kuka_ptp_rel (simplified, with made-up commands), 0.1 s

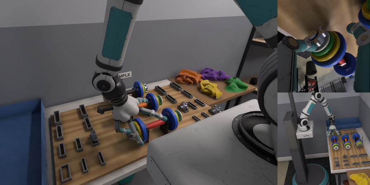R joints -29 35 124 -35 39 150, 426 101 129, 0 -42 -91, 1 -91 42, 158, tips 0 -38 143, 78 -25 146, 69 95 129, -69 94 129, -78 -26 146. Torso joints 777. Base. Camera -9 324 561, 76 -41 -50, -46 -89 1

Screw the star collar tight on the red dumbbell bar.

PTP_REL {A1 -0.15, A2 0.57, A3 0.39, A4 -0.60, A5 -0.74, A6 0.96}
